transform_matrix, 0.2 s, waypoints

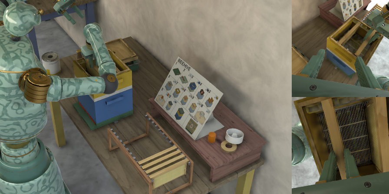R 449 26 316, 0 13 -99, 100 0 0, 16. L 476 250 458, 38 -66 -64, -87 -50 0, 62. Base. Camera -294 -1726 1664, 39 66 -64, 86 -51 0
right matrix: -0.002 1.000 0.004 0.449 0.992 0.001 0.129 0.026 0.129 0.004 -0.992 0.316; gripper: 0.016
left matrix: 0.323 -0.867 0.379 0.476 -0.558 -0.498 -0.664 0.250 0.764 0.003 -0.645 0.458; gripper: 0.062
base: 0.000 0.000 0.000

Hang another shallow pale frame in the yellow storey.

right matrix: -0.002 1.000 0.004 0.449 0.992 0.001 0.129 0.029 0.129 0.004 -0.992 0.309; gripper: 0.000
left matrix: 0.323 -0.867 0.380 0.476 -0.558 -0.498 -0.664 0.250 0.765 0.002 -0.644 0.458
